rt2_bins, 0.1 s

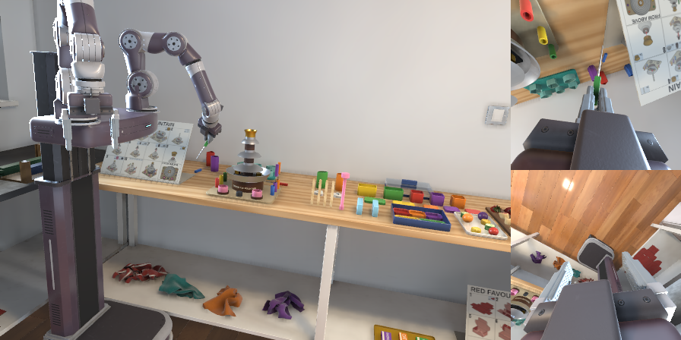R 276 -408 1136, 0 0 -100, -71 -70 0, 94. L 258 408 1019, -29 64 -71, -88 12 46, 11. Base. Camera 896 -1207 1337, -24 94 -25, 96 26 6

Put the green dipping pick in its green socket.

0 128 128 128 128 128 128 0 136 132 128 135 116 129 233 128 128 128
